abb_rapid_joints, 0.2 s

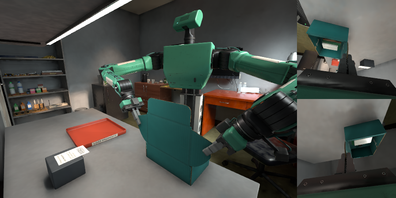R joints 74 47 -91 108 83 -42 -12, 587 -89 168, 22 60 -77, -94 34 -1, 2. L joints 72 43 -79 70 118 -75 -83, 679 229 169, -12 -63 -76, 98 -21 1, 2. Torso joints 689. Base. Camera 1099 255 429, -84 -48 -23, -49 87 -2
T_ROB_R: MoveAbsJ [74.1,46.7,-90.8,107.7,82.7,-42.5,-11.9], vmax, fine, tool0;
T_ROB_R: g_MoveTo 2.4;
T_ROB_L: MoveAbsJ [71.6,42.9,-79.2,70.1,118.1,-75.0,-83.4], vmax, fine, tool0;
T_ROB_L: g_MoveTo 2.3;
Set_torso [689.1];
Set_base [0.0,0.0,0.0];

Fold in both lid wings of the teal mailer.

T_ROB_R: MoveAbsJ [71.7,46.7,-90.4,115.7,57.7,-45.1,21.0], vmax, fine, tool0;
T_ROB_R: g_MoveTo 3.7;
T_ROB_L: MoveAbsJ [69.1,50.3,-79.0,83.1,113.9,-61.0,-67.1], vmax, fine, tool0;
T_ROB_L: g_MoveTo 3.7;
Set_base [0.1,0.0,0.0];
